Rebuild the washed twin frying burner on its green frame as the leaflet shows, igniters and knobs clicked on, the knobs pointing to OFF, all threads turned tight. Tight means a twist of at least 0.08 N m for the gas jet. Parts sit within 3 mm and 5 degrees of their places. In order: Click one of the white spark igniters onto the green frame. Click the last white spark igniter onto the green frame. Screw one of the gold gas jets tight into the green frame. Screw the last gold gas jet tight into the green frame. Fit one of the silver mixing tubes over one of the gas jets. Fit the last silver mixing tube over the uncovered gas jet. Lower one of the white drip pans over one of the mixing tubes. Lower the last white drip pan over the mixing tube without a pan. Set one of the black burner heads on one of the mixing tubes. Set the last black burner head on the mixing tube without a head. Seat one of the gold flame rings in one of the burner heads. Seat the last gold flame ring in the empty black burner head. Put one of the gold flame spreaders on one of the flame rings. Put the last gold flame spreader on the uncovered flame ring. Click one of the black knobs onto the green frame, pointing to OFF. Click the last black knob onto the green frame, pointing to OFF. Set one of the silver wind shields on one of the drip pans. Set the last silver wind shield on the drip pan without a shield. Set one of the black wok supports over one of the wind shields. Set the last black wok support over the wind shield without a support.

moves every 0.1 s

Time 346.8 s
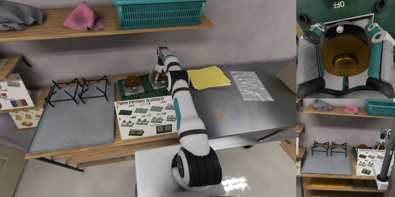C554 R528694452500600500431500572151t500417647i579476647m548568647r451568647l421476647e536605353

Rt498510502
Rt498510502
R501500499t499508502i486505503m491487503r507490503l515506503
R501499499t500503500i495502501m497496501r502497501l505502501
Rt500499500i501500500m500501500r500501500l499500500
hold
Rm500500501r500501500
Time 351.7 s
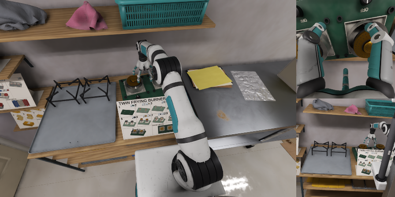C554 R493674438500600500431500572148t500416647i578475647m547566647r452566647l422475647e521582345

B500525500
B500530500
B500536500
B500541500
B500545500
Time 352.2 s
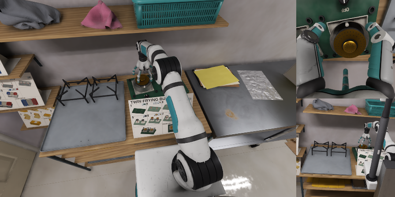C554 R493674438500600500431501572152t500416646i580474647m549567647r451568647l420474647e523582345

B500549500
B500553500
B500556500
B500559501
B500562501
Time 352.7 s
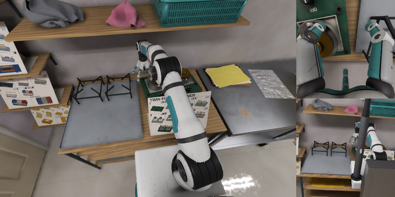C554 R493674438500600500431501572152t500416646i580474647m549567647r450568647l420474647e524582345

B500564500
B500565500
B500566500
B500567500
B500567500
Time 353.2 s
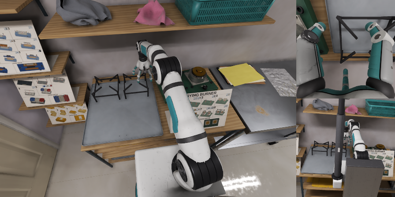C554 R493674438500600500431501572152t500416646i580474647m549567647r450568647l420474647e524582345

B500567500
B500565500
B500564501
B500562501
B500559500
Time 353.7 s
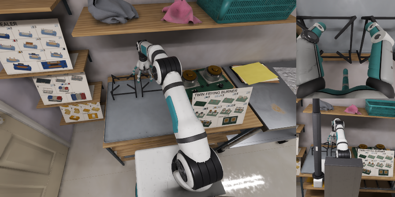C554 R494674438501600500431501572152t500416646i580474647m549567647r450568647l420474647e524581345

B500556500
B500553500
B500550500
B500545500
B500541500
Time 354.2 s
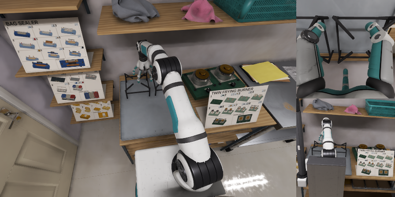C554 R494674438501600500431501572152t500416646i580474647m549567647r450568647l420474647e524581345

B500536500
B500531500
B500525500
B500520500
B500514500
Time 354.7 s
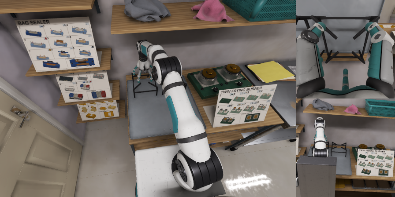C554 R494674438501600500431501572152t500416646i580474647m549567647r450568647l420474647e522581345

B500509500
hold
hold
hold
hold
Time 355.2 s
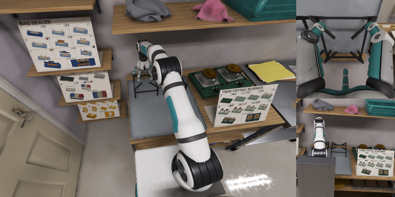C554 R493674438500600500431501572152t500416646i580474647m549567647r450568647l420474647e520581344

hold
R503508500
R506517501
R507524501
R506526502
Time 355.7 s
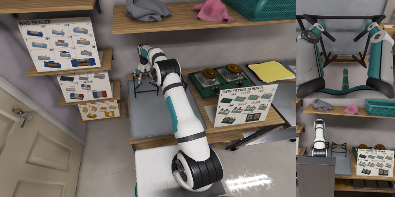C554 R495683439501600499431501572152t500416646i580474647m549567647r450568647l420474647e521585346

R505528500
R503528500
R501528499
R501527499501501500500
R501523499
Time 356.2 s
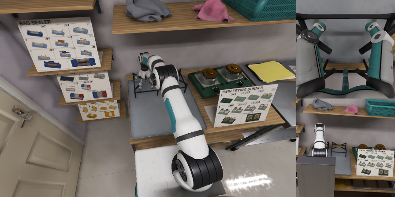C554 R496699440501600500431501573152t500416646i580474647m549567647r450568647l420474647e521595349

R501518498
R501513498
R502509499t500499500m501501500r500501500l499499500
R502506499t500496500i504499500m503504500r498504500l496498500
R501504499500500501500t500492499i507498499m505507499r496506499l493497499
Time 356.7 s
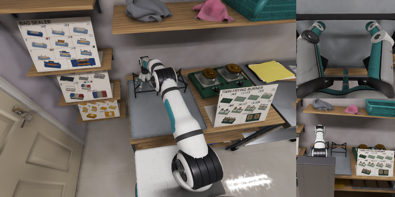C554 R496705439500600500431500573158t500413646i582473647m551570647r449570647l418473647e520599350

R501501500t500490497i510497497m506508497r494508497l491497497
Rt500489495i510497495m506509495r494508495l490497495
R501499500t500488493i511496493m506509493r493509493l489497493
Rt500489493i511496492m508511491r493510492l486496490
R501499500t500485489i512496491m512516486r492510491l480494486
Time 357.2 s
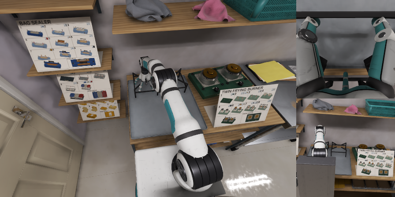C554 R496706440500600500431500573158t500403642i593470641m554574644r443578642l412472644e521601350

R501498500t500480485i517494488m517523482r489515488l473491481
R501498500t500474479i523491483m521529475r484522482l466489475
R501498500t500471475i526490479m524533469r482526477l462487469
Rt500469472i526489477m526535463r480530472l460487464
R501495501t500471473i524488475m526533458r478533466l462486459
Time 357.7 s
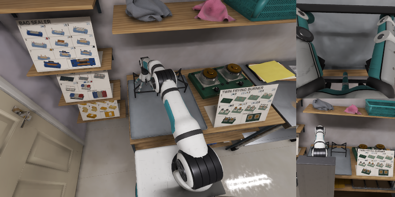C554 R496707440500600500431500573158t500395633i607470636m557583643r440580643l402470642e521602350

Rt500472474i521488475m527531456r479531463l463486457
Rt500472473i521488474m527531454r479533459l463486454
R501495500t500471473i521487473m527530456r477536455l463486456
Rt500470472i522487471m527530457r478536454l464486457
R501495500t500469471i523486469m527529457r478535455
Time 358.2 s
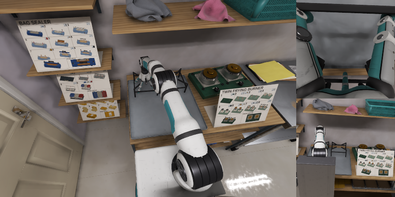C554 R496707441500600500431500573158t500394633i607470635m557583642r440579643l403470642e521603350

R501494499t500469470i522486469m527528459r478535456l464486458
R501490499t500468470i521486471m527527460r479535457l465486459
R501486499t500468469i519486473m527527461l466486460
R502484498t500468468i518486474m526526462r480534458l466486460
R502484498t500468467i516486476m525525463r480534459l466486461
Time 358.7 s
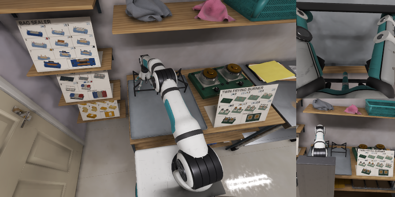C554 R496702441500600500431500573158t500392633i608469635m558583643r441579644l403470642e521601350

R501484499t500468466i514486477m525524464r480534460l467486462
R501485499t500467466i513486478m525524465r481533461l468486463
R501489499t500467465i513486478m524523466r481533462l469487464
Rt500467464i513486477m523522466r482533462l469487464
Rt500467464i512486478m523521468r482532463l470487466
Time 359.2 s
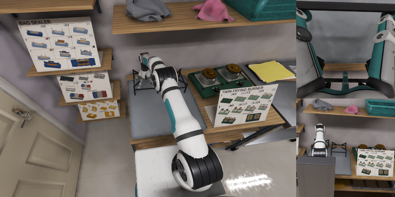C554 R496699441500600500431500573158t500391632i608467634m559581643r442578644l403469642e521598349

Rt500467464i512486478m522520469r483532464l471488467
Rt500467465i512486478m521520470r483531465l472488468
Rt500467465i512487478m521520469r484531465l473489469
Rt500468465i512487478m521521469r485530466l474490470
Rt500468465i512487478m521521469r486530467l475490471
Rt500468465i512487478m520521469r486530467l475490471
Rt500468466i512488478m520521469r485530467l475490471
Rt500468466i512489478m519522469r485530467l475490471
Rt500468466i513489479m519522469r485530467l475491471
Rt500468466i513489478m519522469r485530467l475491470
R502491499t500468466i513489478m519522469r485530467l475491470
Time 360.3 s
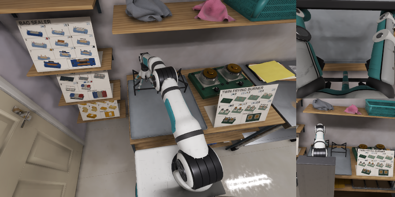C554 R496699441500600500431500573158t500391630i608464634m560580643r443577645l403468642e521598349

R502484499t500468466i513490478m518522469r485530467l475491470
R503478499t500468466i513490478m518523469r485530467l475491470
R505473499500499500500t500468466i513490478m518523469r486530467l475491470
R509467501500498500500t500468466i513490478m518523469r486530467l475491470
R514461503500498500500t500468466i513490479m518523470r486530467l475491471
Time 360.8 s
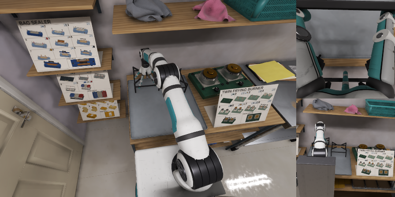C554 R498689442500600500430500572158t500391630i608464634m560580643r443578645l403468642e522591348

R519458505500498500500t500468466i513490479m518523470r486530467l475491471
R524458507500497500500t500468466i513491479m517523470r486530467l475491471
R531464509500496500500t500468466i513491479m517523470r486530467l475491471
R537473511500495500500t500468466i513491479m517523470r486530467l475491471
R540479513500494500500t500468466i513491479m517523470r486530467l475491471
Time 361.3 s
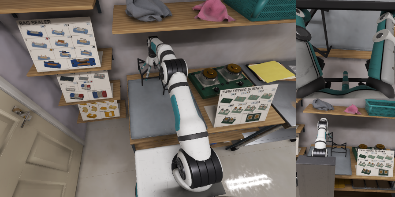C554 R512670447500600500425500566158t500391630i608464634m560580643r443578645l403468642e529586348

R540483512500495500500t500468466i513491479m517523470r486530467l475491471
R534487509500496500500t500468466i513491479m517523470r486530467l475491471
R527489507501497500500t500468466i513491479m517523470r486530467l475491471
R516492503501498500500t500468466i513491479m516524470r486530467l475492471
R506493499t500468466i513491479m516524470r486530467l475492471
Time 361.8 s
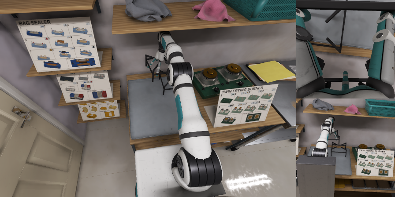C554 R528666452499600500420499560158t500391630i608464634m560580643r443578645l403468642e536592350

Rt500468466i513491479m516524470r487530467l475492471
Rt500468466i513491479m516523470r487530467l475492471
R501496498t500468466i513492479m517523470r487530467l475492471
Rt500468466i513491479m517523470r486529468l475492471
Rt500468466i513492479m517522470r485528468l475492471 B500498500
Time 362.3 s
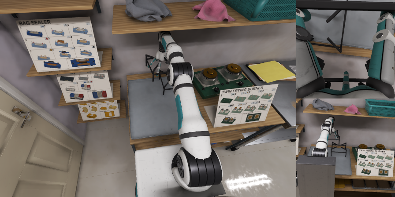C554 R528665453500600500420500560158t500391630i608464634m558582643r445580645l402468641e537592350

Rt500468466i514492479m518522470r484527468l475492471 B500493500
Rt500468466i514492479m518522470r483527468l475492471 B500486500
R503496498500500500500t500468466i514491478m519521470r483526468l476492471 B500479500
Rt500468466i514491478m519521470r483526468l476492471 B500473500
Rt500468466i514492478m519521470r482526468l476492471 B500467500
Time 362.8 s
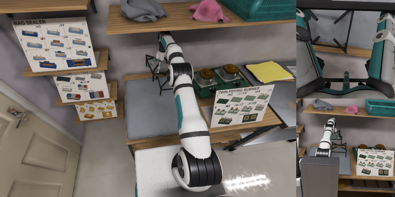C554 R529665453500600500420500560158t500391630i608465634m558582643r446581644l402468641e537593351

R501495497t500468466i514492478m519521470r482526468l476492471 B500462500
Rt500468466i514492478m519521470r482525468l476492471 B500456500
Rt500468466i514492478m520521470r481525468l476492471 B500451500
Rt500468466i514492478m520521470r481525468l476492471 B500447500
Rt500468466i514492478m520520470r481525468l476492471 B500443500
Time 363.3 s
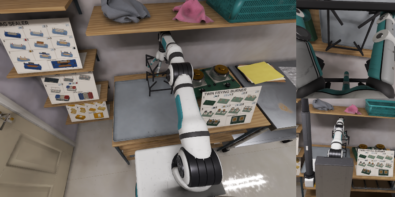C554 R529665453500600500420500560158t500391630i608465634m558582643r445581644l402468641e537593351

Rt500468466i514492478m520520469r480525468l476492471 B500439500
Rt500468466i514492478m520520469r480524468l476493471 B500436500
Rt500468466i514492478m521520469r480524468l476493471 B500433499
Rt500468466i514492478m521520469r479524468l476493471 B500431499
Rt500468466i514492478m521520469r479524468l476493471 B500430500
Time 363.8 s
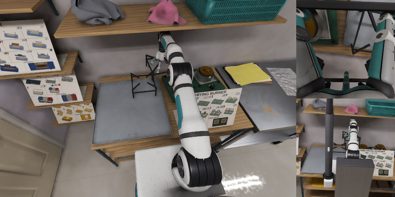C554 R528665453500600500420500560158t500390630i608465634m558582643r445581644l402468641e537593351

Rt500468466i514492478m521520469r479523468l476493471 B501429500
Rt500468466i514492478m521520469r478523468l476493471 B501429500
Rt500468466i514492478m522519469r478523468l476493471 B500430500
Rt500468466i514492478m522519469r478523468l476493471 B500431500
Rt500468466i514492478m522519469r478523468l476493472 B500432500
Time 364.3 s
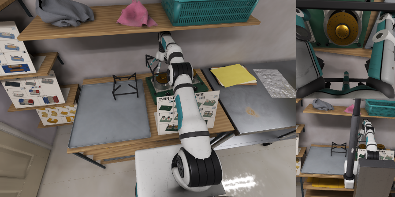C554 R528666452500600500420500560158t500390630i607465634m557582643r445580645l401468641e536593351

Rt500468466i514492478m523519469r477523468l476493472 B500434500
Rt500468466i514493478m523519469r477522468l476493472 B500438500
Rt500468466i514493478m523519469r477522468l476493472 B500441500
Rt500468466i514493478m523519469r477522468l476493472 B500445500
Rt500468466i514493478m524519469r477522468l476493472 B500449500
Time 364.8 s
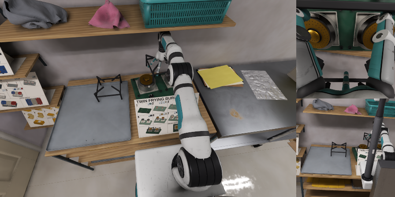C554 R528666452500600500420500560158t500390630i607465634m557582643r445580645l401467641e536593350

Rt500468466i514493478m524518469r476522468l476494472 B500454500
Rt500468466i514493478m524518469r476522468l476494472 B500459500
Rt500469466i515493478m524518469r476522468l476493472 B500465500
Rt500469466i515493478m525518469r476522468l477493472 B500471500
Rt500469466i515493478m525518468r476521467l477493472 B500477500
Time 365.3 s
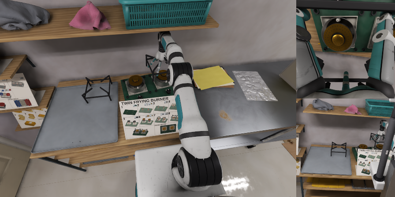C554 R528666452500600500420500560158t500390630i607465634m557582643r444580645l400468640e536593350

Rt500469466i515493478m525518468r476521467l477493472 B500483500
Rt500469466i515493478m525518468r475521467l477493472 B500489500
Rt500469466i515493478m526517468r475521467l477492472
Rt500469466i515494478m526517468r475521467l477492472
Rt500469466i515494478m526517468r475521467l477492472
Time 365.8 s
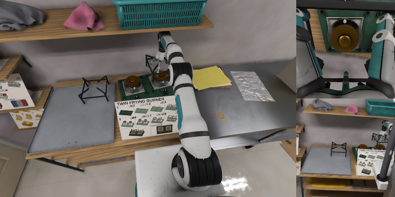C554 R528665453500600500420500560158t500390629i607464634m557582643r444580645l400468640e536593350

Rt500469467i515494478m526517468r475521467l477492472
Rt500469467i515494478m527517468r475521467l477492472
Rt500469467i515494478m527517468r474521467l477492472
Rt500469467i515494478m527517468r474521467l477492472
Rt500469467i515494478m527516468r474520467l477492472
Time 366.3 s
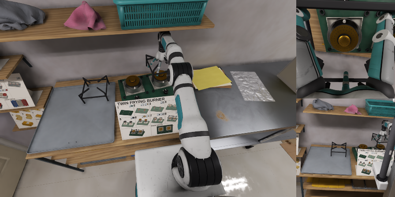C554 R528665453500600500420500560158t500390629i607465634m557582643r443579645l400468640e536593351

Rt500469467i515494478m527516468r475521467l477492472
Rt500469467i515494478m527517468r476522467l477493472
R501499497t500469467i515494478m527517468r477523467l477493472
Rt500469467i515494478m527518468r478523467l477492472
Rt500469467i515494478m526518468r478524467l477492472
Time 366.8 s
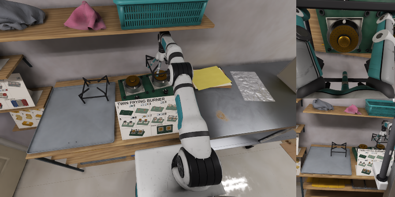C554 R528666452500600500420500560158t500390629i607465634m558580644r440577645l400468640e536593350

Rt500469467i515494478m526518468r479524467l477492472
R501495498t500469467i515494478m526518468r479524467l477492472
Rt500469467i515494478m526518468r479524467l477492472
Rt500469467i515494478m526518468r480524467l477492472
Rt500469467i515494478m526518468r480525467l477492472
Rt500469467i515494478m526518468r480525467l477492472
Rt500469467i515494478m526518468r480525468l477492472
Rt500469467i515494478m526518468r481525468l477492472
Rt500469467i515494479m526518468r481525468l477492472
Rt500469467i515495479m526518468r481526468l477491472
Rt500469467i515495479m526518468r481526468l477491472
Rt500469467i515495479m525518468r481526468l477491472
Rt500469467i515495479m525518468r482526468l477491472
Rt500469467i515495479m525518468r482526468l477491472
Rt500469467i515495479m525518468r482526468l477491472
R502499497t500469467i515495479m525518468r482527468l477491472
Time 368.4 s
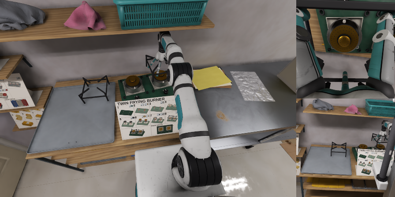C554 R528666453500600500420500560158t500390629i608465634m559580643r441577645l400468640e536593351

R504507496t500469467i515495479m525518468r483527468l477491472
R505516495t500469467i515495479m525518468r483527468l477491472
R504525496t500469467i515495479m525518468r483527468l477490472
R502529497501500500500t500469467i515495479m525518468r483527468l477490472
R501529498t500469467i515495479m524519468r483527468l477490472
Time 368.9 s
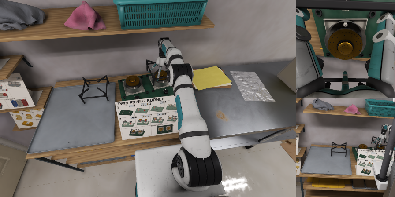C554 R530679452500600500420500560158t500390629i608465634m559580643r441577645l401469641e537595351

R501524498t500469467i515495479m524519469r483527468l477490472
R501519498t500469467i515495479m524519469r483527468l477490472
R501513498t500469467i515495479m524519469r484528468l477490472
R501508498t500469467i515495479m524519469r484528468l477490472
R501504498t500469467i515495479m524519469r484528468l477490472
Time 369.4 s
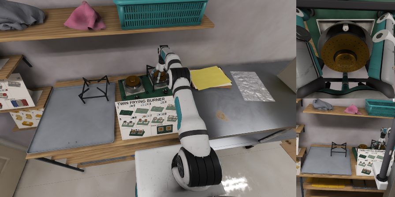C554 R530691452500600500420500560158t500390629i608465634m559580643r442577645l401469641e537601352

Rt500469467i515496479m524519469r484528468l477489472
R500496498t500469467i515496479m524519469r484528468l477489472
Rt500469467i515496479m524519469r484528468l477489472
Rt500469467i515496479m523519469r485528468l477489472
Rt500469467i515496479m523519469r485528468l477489472
Rt500469467i515496479m523519469r485529468l478489472
Rt500469467i515496479m523519469r485529468l478489472
Rt500469467i515496479m523519469r485529468l478489472
Rt500469467i515496479m523519469r485529468l478488472
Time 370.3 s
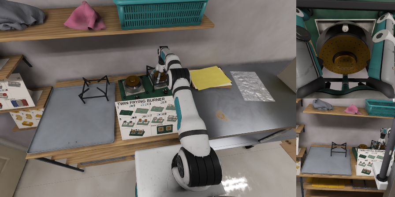C554 R530692452500600501420500560158t500390630i608465634m559580643r442578645l401469641e537602352

R501495498501500500500t500469467i515496479m523519469r486529468l478488472
R501496498t500469467i515496479m523520469r486529468l478488472
R501497498501500500500t500469467i515496479m523520469r486529468l478488472
R501499498t500469467i515496479m522520469r486529468l478488472
R501499498t500469467i515496479m522520469r486529468l478488472
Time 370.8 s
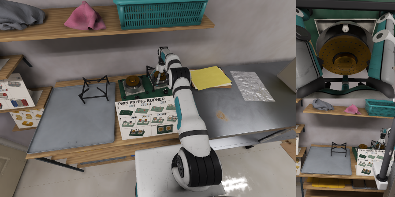C554 R530693452500600502420499560158t500390629i608465633m560580643r442578645l401469641e537601352

R501499498t500469467i514496479m522520469r486529468l478488472
R501500498t500469467i514496479m522520469r486530468l478488472
R501500498t500469466i514496479m522520469r486530467l478487471
R501499497t500469466i514496479m522520469r487530467l478487471
Rt500469466i514496479m522520469r487530467l478487471
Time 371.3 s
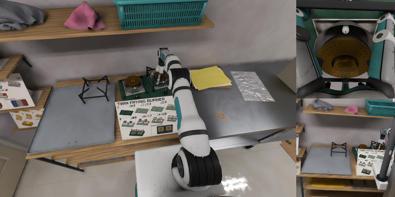C554 R530695452500600502420499560158t500390629i608465633m560580643r442578645l401469641e537602352

R501496498501500500500t500469466i514496479m522520469r487530467l478487471
Rt500469466i514495479m521520469r487530467l478487471
Rt500469467i514495479m521520469r487530467l478487471
R500496498500500500500t500469467i514495479m521520469r487530467l478487471
Rt500469467i514495479m521520469r487530467l478487471
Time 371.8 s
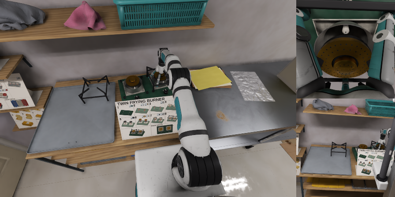C554 R530695452500600502420498560158t500390629i608465633m560581643r442578645l401469641e537601352

Rt500469467i514495479m521520469r487530467l478486471
Rt500476478i512496483m514511482r494520480l489490484
R502496497500501500500t500494499i502499495m502501496r500505494l503498498
R503496495500501501500t500502505i496501500m499500498r499503496l504500500
Rt500507508i492502503r497502496l503500500
R502498495499502501500t500510508i493501502m503504497l499499499
R501498497501502501500t500511508i497500501m504503498r496503498l500499500
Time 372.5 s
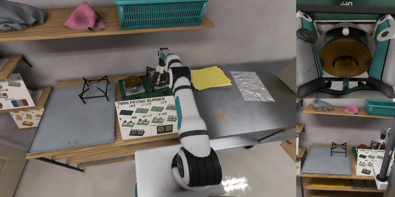C554 R530694451500600503421498561158t500396638i599469638m553575645r446576645l409471643e537599352

R501498499504501502500t500506504i496500503
R501497499505500502500t500505503i495501503m502501499r498501499l501499500
R501496499505500502500t500504502i494502504m501500499r499501499l501499500
R500497499505501502500t500505503i494502504m501500500r499500500l501500501
R501497499506501502500m500499500r499500500l501500501
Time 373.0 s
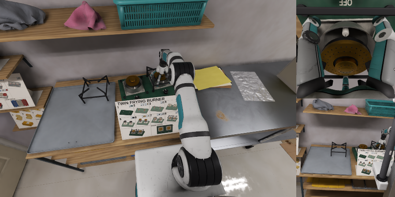C554 R530694451497599510421491561158t500405644i594470642m554574645r447574645l411471645e538591351

R501496499t500503502i495501503m500500501r499501500l501500501
R501495499503500501500t500499499i499500500m501500500r501499501
R501495499t500502501i494502503m497496503r504495503l507502503
R501494498t500503501i494502503m497495502r504495503l507502503
R501495498501500500500t500504502i494502503m496495502r504495502l507502503
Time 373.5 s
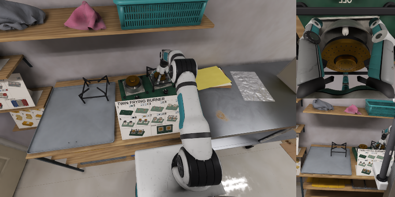C554 R530692451495599515422487561158t500409646i587472645m552572647r450569648l416473647e538586349

R501495498502500500500t500504502i496502502r503496501
R501494498t500500501m501501499r498503498l499500499
R501493497t500499500i498501501m501501500
R501493496t500503501i493502502m497496501r501498500l503501500
R502493497t500502500i499500500m500500499r499501499l499500499
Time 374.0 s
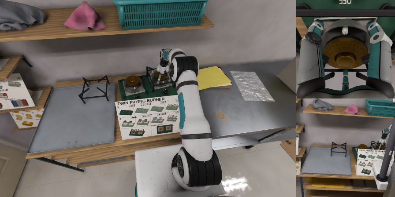C554 R530689451495598517422486561158t500411647i582474648m551570648r450569648l418474648e538583348

R502490497t500502500i501499500m501501500
R502488496t500503501i497501501m498498501r502497501l504501501
R501486496499500500500t500501499i500500499m500500499r500500499l500500499
R501485496t500500499i500500499m500500499r500499500l501500500
R502483497498500500500t500504500i496501501m498497501r503496501l505501501
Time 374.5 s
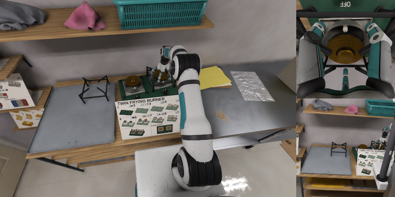C554 R531683449495599516422486561153t500414647i580474648m549568647r451567647l420474647e539578346

R502481497497500499500t500501499i501500499m500501499r499501499l499500499
R502479497496500499500t500503501i498501501m498497501r502498501l502501501
R501480496495500499500t500499500i502499499m501501499r498503499l497499499
R501486497t500499500m501501499
hold
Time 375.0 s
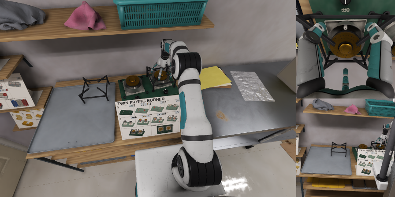C554 R531673448497599510422492561151t500416647i580474647m549567647r451567647l421474647e539577345

R501498499
hold
Rt500501500
R498494498499500500500
R493488497i499500500
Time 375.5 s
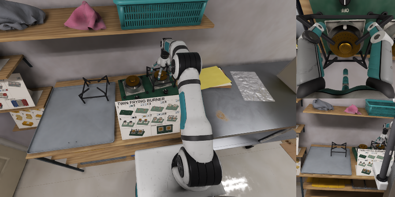C554 R530672448497600509422492562152t500416647i580474647m549568647r450568647l420474647e538577345

R484486495498501499500
R475489493497502499500
R465493492497503499500
R458497490496503499500
R454499488496503499500
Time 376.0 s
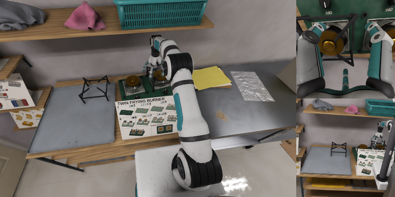C554 R512668444500600503424498566152t500416647i579474647m549568647r450568647l420474647e531577345

R453499488496503499500
R453499488498503500500
R454502488499503500500
R457506488500504500500
R459510490500503501500
